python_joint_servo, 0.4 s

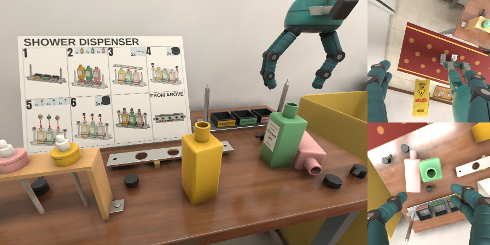R joints 76 96 -68 112 100 -81 -24, 394 -399 185, 1 0 -100, 54 84 1, 75, tips 0 -47 146, 12 46 147, -12 46 147. L joints 65 93 -21 111 -69 115 -47, 343 380 351, 0 0 -100, 0 -100 0, 126, tips 0 75 145, 12 -74 147, -12 -74 147. Torso joints 480. Base. Head -27 27. Camera 189 -42 264, 79 -40 -45, -45 -89 0
right.servo_j([1.332, 1.681, -1.190, 1.954, 1.742, -1.421, -0.411])
right.gripper.move(0.075)
right.move_thumb(0.000, -0.047, 0.146)
right.move_index(0.012, 0.046, 0.147)
right.move_middle(-0.012, 0.046, 0.147)
left.servo_j([1.129, 1.625, -0.370, 1.939, -1.197, 2.014, -0.822])
left.gripper.move(0.126)
left.move_thumb(0.000, 0.075, 0.145)
left.move_index(0.012, -0.074, 0.147)
left.move_middle(-0.012, -0.074, 0.147)
torso.move(0.480)
base.move(0.000, 0.000, 0.000)
head.move(-0.471, 0.472)

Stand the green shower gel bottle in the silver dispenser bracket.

right.servo_j([1.322, 1.699, -1.177, 2.051, 1.738, -1.409, -0.500])
right.gripper.move(0.076)
